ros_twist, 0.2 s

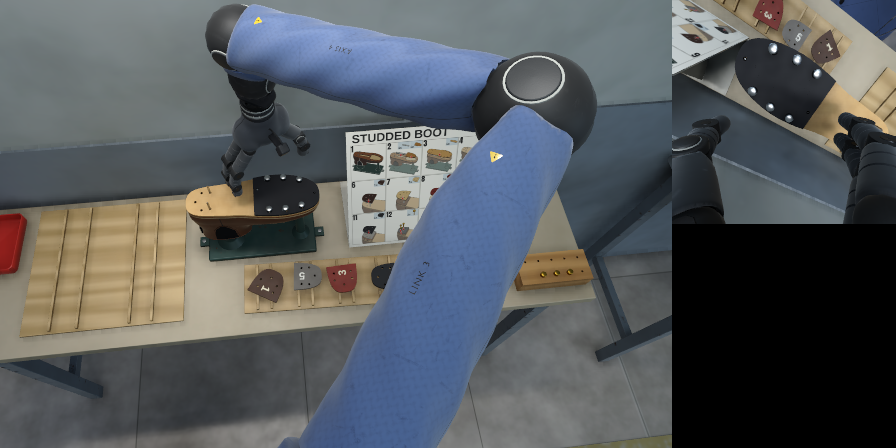R 792 -264 1027, 0 0 -100, -45 90 0, 143, tips 0 -84 177, 15 82 178, -15 82 179. Base. Camera 197 -319 1898, 45 -7 -89, -12 -99 2

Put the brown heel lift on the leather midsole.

twist: {linear: {x: -0.179, y: 0.035, z: 0.052}, angular: {x: 0.01, y: 0.00, z: 0.27}}
gripper: {position: 0.127}
thumb: {thumb_x: 0.000, thumb_y: 0.021, thumb_z: 0.002}
index: {index_x: 0.000, index_y: -0.034, index_z: 0.002}
middle: {middle_x: 0.000, middle_y: -0.029, middle_z: 0.002}
cmd_vel: {linear: {x: 0.000, y: 0.000}, angular: {z: 0.00}}
